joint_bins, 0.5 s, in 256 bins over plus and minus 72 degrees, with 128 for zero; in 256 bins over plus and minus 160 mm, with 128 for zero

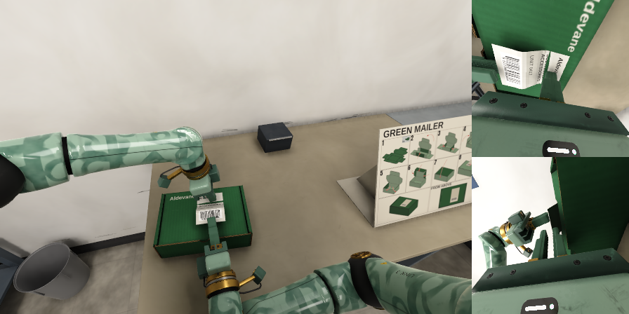R joints 33 17 -93 109 -27 -115 38, 396 -20 105, 100 -1 1, 1 0 -100, 11. L joints 94 8 -108 79 116 -72 -7, 489 -33 94, -1 -20 -98, 100 -9 1, 0. Torso joints 348. Base. Camera 142 -20 570, 71 -17 -68, -24 -97 0

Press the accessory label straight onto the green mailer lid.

131 134 123 136 127 133 126 26 128 128 128 128 128 128 128 0 128 128 128 128
